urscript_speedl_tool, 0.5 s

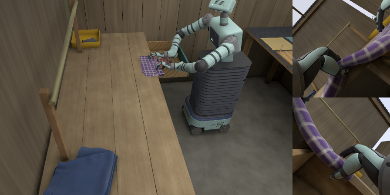R 91 1099 1784, -74 66 -16, -64 -76 -13, 66, tips 13 1 105, 17 78 107, 3 80 105. L 126 1072 1611, -80 60 -2, 60 80 2, 0, tips 14 -25 104, 18 -37 104, 4 -38 105. Base. Camera 1893, 2 66 75, 100 -4 0

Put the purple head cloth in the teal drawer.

speedl(in_tool([0.000, 0.002, -0.022, 0.00, 0.00, 0.00]), a=5) # right
rq_move(118) # right
set_thumb([0.000, 0.013, 0.001]) # right
set_index([0.000, -0.016, 0.000]) # right
set_middle([0.000, -0.019, 0.001]) # right
speedl(in_tool([0.000, 0.000, 0.000, 0.00, 0.00, 0.00]), a=5) # left
rq_move(254) # left
set_thumb([0.000, 0.000, 0.000]) # left
set_index([0.000, 0.000, 0.000]) # left
set_middle([0.000, 0.000, 0.000]) # left
set_base([0.000, 0.000, 0.000])
